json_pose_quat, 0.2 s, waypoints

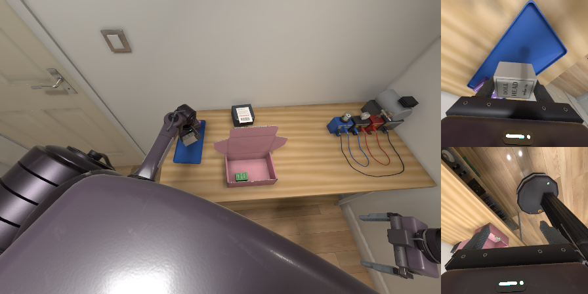R 323 -322 274, -4 34 -94, -100 -10 0, 110. L 491 421 86, 8 20 -98, -88 47 2, 74. Head 27 58. Camera 116 32 807, 46 24 -85, 46 -89 0
{"right": {"position": [0.323, -0.322, 0.274], "rotation": [0.117, -0.729, 0.662, 0.130], "gripper": 0.110}, "left": {"position": [0.491, 0.421, 0.086], "rotation": [0.086, -0.510, 0.853, 0.065], "gripper": 0.074}, "head": [0.479, 1.016]}

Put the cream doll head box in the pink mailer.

{"right": {"rotation": [0.117, -0.728, 0.663, 0.130]}, "left": {"position": [0.436, 0.357, 0.135], "rotation": [0.072, -0.474, 0.874, 0.081], "gripper": 0.072}, "head": [0.475, 1.016]}
